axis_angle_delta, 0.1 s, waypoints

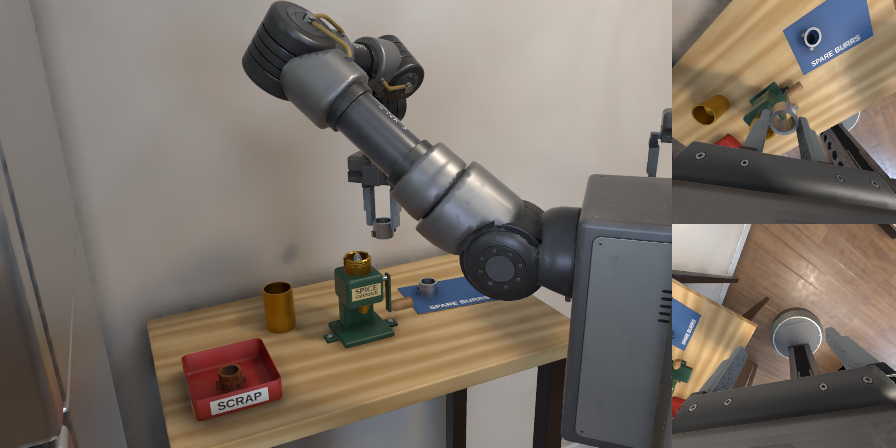R 456 30 1113, 0 0 -100, 0 -100 0, 110. L 331 524 1050, 0 0 -100, -7 -100 0, 37. Camera -648 154 1436, 85 40 -35, 41 -91 -6

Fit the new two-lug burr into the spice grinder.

right position: 0.0 -0.1 0.0; rotation: 0.16 -0.92 -0.35 0.1
left position: -2.6 1.7 0.4; rotation: 0.13 0.17 -0.98 2.6; gripper: 3.1
